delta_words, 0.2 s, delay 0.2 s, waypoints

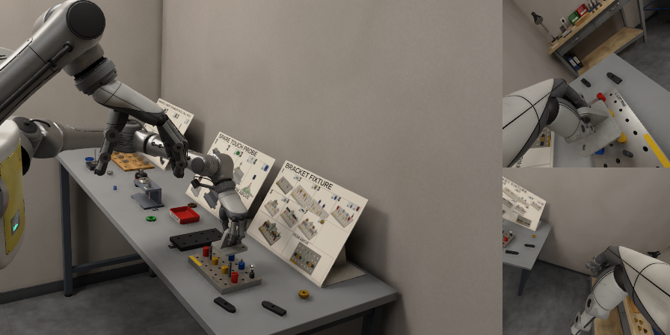R -163 274 816, 0 100 0, 98 0 22, 104, tips 9 -10 133, 25 112 135, 7 113 135, -11 113 131. L -12 706 1459, 1 100 0, -59 0 80, 8, tips 16 -38 134, 26 -61 135, 6 -62 135, -11 -47 60. Base. Camera 815, 2 31 95, 100 -7 0

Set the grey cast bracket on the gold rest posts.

R right 0 tipaway 0 L left 3 down 22 near 1 cw 3 close 8t498480492i498511496m500509496r500500500 B500500499
